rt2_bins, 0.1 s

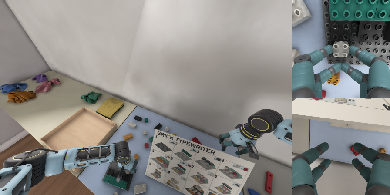R 331 -420 221, 0 0 -100, 28 96 0, 45, tips 19 -31 131, 19 30 131, -19 30 131, -19 -30 131. L 313 92 25, -3 -4 -100, 30 95 -5, 25, tips 19 19 130, 19 -22 130, -19 -5 125, -19 5 125. Base. Camera 134 -4 737, 74 -2 -67, -3 -100 0

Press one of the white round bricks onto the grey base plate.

0 128 128 128 128 128 128 152 128 128 128 128 128 128 128 128 128 128 128 128 128 128 130 128 128 128 191 128 128 128 128 127 128 128 128 128 128 129 128 128 128 128
